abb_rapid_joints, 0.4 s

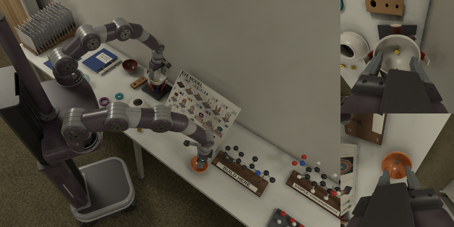R joints 16 77 10 49 0 43 15, 568 -336 83, 0 0 -100, -52 -85 0, 46. L joints 11 60 21 57 0 42 98, 556 284 137, -1 0 -100, 95 32 -1, 76. Torso joints 831. Base. Camera 162 -811 1275, 25 55 -80, 93 -37 4
T_ROB_R: MoveAbsJ [16.3,77.3,10.0,49.4,0.3,43.0,14.7], vmax, fine, tool0;
T_ROB_R: g_MoveTo 45.7;
T_ROB_L: MoveAbsJ [10.9,60.3,21.2,57.2,-0.2,41.7,98.1], vmax, fine, tool0;
T_ROB_L: g_MoveTo 76.4;
Set_torso [831.1];
Set_base [0.0,0.0,0.0];

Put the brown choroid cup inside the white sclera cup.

T_ROB_R: MoveAbsJ [16.3,77.3,10.1,49.5,0.3,42.9,14.7], vmax, fine, tool0;
T_ROB_L: MoveAbsJ [12.8,55.2,21.8,60.7,-0.2,42.7,98.1], vmax, fine, tool0;
T_ROB_L: g_MoveTo 72.4;
Set_base [0.0,-0.1,0.0];
